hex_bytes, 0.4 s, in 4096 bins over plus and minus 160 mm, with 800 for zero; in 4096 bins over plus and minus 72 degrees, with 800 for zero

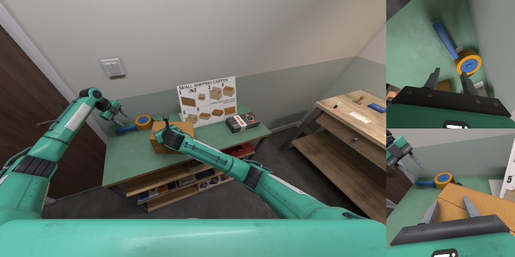R -181 538 476, -50 48 72, 82 0 58, 60. L -424 555 565, 33 93 14, 32 -25 91, 53. Base. Head 0 48. Camera 690, 0 75 67, 100 0 0

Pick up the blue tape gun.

80080080080080080073C9CC7C587B7796904C284A800800800800800
